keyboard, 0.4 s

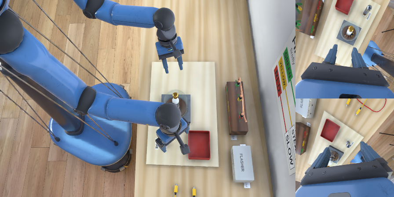R -4 1062 325, 6 100 -1, -78 4 -62, 94. L 4 1055 614, 12 94 -31, -98 6 -19, 46. Camera 2097, -8 91 42, 100 9 0

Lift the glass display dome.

L> d2 f5 s53 k9 q12 l1
